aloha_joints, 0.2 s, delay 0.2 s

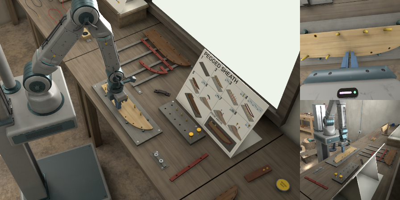R joints 10 33 2 139 -7 8 -14, 380 -49 834, 0 0 -100, 22 -98 0, 5. Torso joints 553. Base. Camera 128 -1191 2190, 23 62 -75, 94 -35 -1
[0.174, 0.584, 0.027, 2.427, -0.129, 0.133, -0.245, 0.04, 0.553, 0.000, 0.000, 0.000]

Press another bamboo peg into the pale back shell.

[0.176, 0.580, 0.027, 2.429, -0.130, 0.135, -0.246, 0.20, 0.553, 0.000, 0.000, 0.000]
